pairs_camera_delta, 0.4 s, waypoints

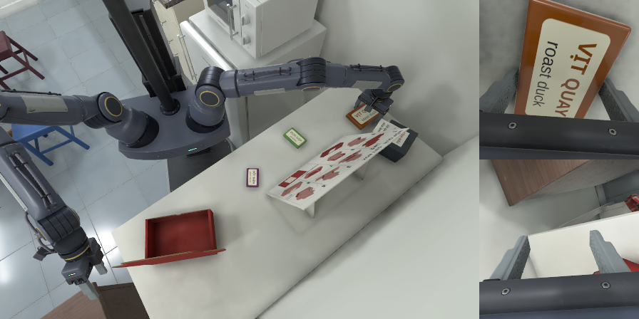R -407 354 691, 16 88 45, -20 -42 89, 70. L 554 -204 1046, 12 35 93, -70 -64 33, 94. Base. Camera 920, -6 -41 -91

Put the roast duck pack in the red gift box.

R: position x=-1 y=+0 z=+0 rotation rx=+0.2 ry=+0.1 rz=-0.2 | L: position x=-37 y=-7 z=-71 rotation rx=+0.0 ry=+0.4 rz=+0.5 grip=-10 | base forward=+0 left=-1 turn_left=+0.0
